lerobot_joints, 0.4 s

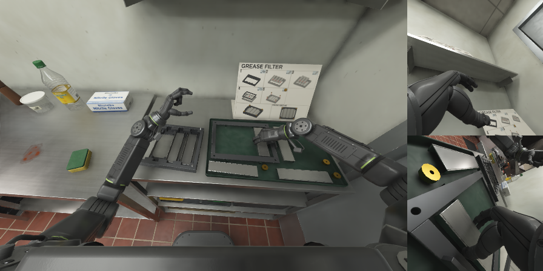R joints 49 62 -65 88 105 -47 -85, 535 -290 23, 34 -3 -94, 8 100 0, 46, tips 13 9 105, 20 67 105, 5 67 106, -8 34 55, -18 33 49. L joints 21 23 -19 100 134 -31 -66, 549 53 254, 31 -94 -14, -42 0 -91, 60, tips 12 -3 105, 20 -76 105, 5 -75 106, -8 -34 55, -18 -33 50. Torso joints 786. Base. Head 0 50. Camera 130 -1 571, 64 0 -77, 0 -100 0
{"right_j1.pos": 49.2, "right_j2.pos": 61.9, "right_j3.pos": -64.9, "right_j4.pos": 87.6, "right_j5.pos": 105.1, "right_j6.pos": -47.4, "right_j7.pos": -84.7, "right_grip.pos": 57, "right_thumb_x.pos": 12.6, "right_thumb_y.pos": 8.7, "right_thumb_z.pos": 104.6, "right_index_x.pos": 20.1, "right_index_y.pos": 67.4, "right_index_z.pos": 105.4, "right_middle_x.pos": 5.4, "right_middle_y.pos": 67.4, "right_middle_z.pos": 105.5, "right_ring_x.pos": -8.3, "right_ring_y.pos": 33.8, "right_ring_z.pos": 54.8, "right_little_x.pos": -18.1, "right_little_y.pos": 33.0, "right_little_z.pos": 49.3, "left_j1.pos": 20.8, "left_j2.pos": 22.5, "left_j3.pos": -19.1, "left_j4.pos": 99.7, "left_j5.pos": 134.1, "left_j6.pos": -31.1, "left_j7.pos": -65.6, "left_grip.pos": 75, "left_thumb_x.pos": 12.3, "left_thumb_y.pos": -2.7, "left_thumb_z.pos": 104.6, "left_index_x.pos": 20.0, "left_index_y.pos": -75.7, "left_index_z.pos": 105.3, "left_middle_x.pos": 4.8, "left_middle_y.pos": -75.5, "left_middle_z.pos": 105.5, "left_ring_x.pos": -8.5, "left_ring_y.pos": -33.6, "left_ring_z.pos": 55.2, "left_little_x.pos": -18.1, "left_little_y.pos": -32.6, "left_little_z.pos": 50.0, "t1.pos": 785.9, "forward.pos": 0.0, "left.pos": 0.0, "turn_left.pos": 0.0, "pan.pos": 0.0, "tilt.pos": 50.4}

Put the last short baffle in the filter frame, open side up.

{"right_j1.pos": 49.6, "right_j2.pos": 62.3, "right_j3.pos": -64.7, "right_j4.pos": 88.2, "right_j5.pos": 105.0, "right_j6.pos": -47.8, "right_j7.pos": -84.0, "right_grip.pos": 37, "right_thumb_x.pos": 14.7, "right_thumb_y.pos": 34.3, "right_thumb_z.pos": 99.6, "right_index_x.pos": 19.0, "right_index_y.pos": 55.4, "right_index_z.pos": 103.3, "right_middle_x.pos": 5.5, "right_middle_y.pos": 55.4, "right_middle_z.pos": 102.5, "right_ring_x.pos": -8.3, "right_ring_y.pos": 33.8, "right_ring_z.pos": 51.0, "right_little_x.pos": -17.6, "right_little_y.pos": 33.0, "right_little_z.pos": 46.1, "left_j1.pos": 20.8, "left_j2.pos": 22.5, "left_j3.pos": -19.1, "left_j4.pos": 99.7, "left_j5.pos": 134.1, "left_j6.pos": -31.1, "left_j7.pos": -65.5, "left_grip.pos": 75, "left_thumb_x.pos": 12.1, "left_thumb_y.pos": -2.7, "left_thumb_z.pos": 104.6, "left_index_x.pos": 20.0, "left_index_y.pos": -75.8, "left_index_z.pos": 105.3, "left_middle_x.pos": 4.8, "left_middle_y.pos": -75.6, "left_middle_z.pos": 105.5, "left_ring_x.pos": -8.5, "left_ring_y.pos": -33.6, "left_ring_z.pos": 55.3, "left_little_x.pos": -17.5, "left_little_y.pos": -32.6, "left_little_z.pos": 49.3, "t1.pos": 785.9, "forward.pos": 0.0, "left.pos": 0.2, "turn_left.pos": 0.0, "pan.pos": 0.1, "tilt.pos": 50.4}
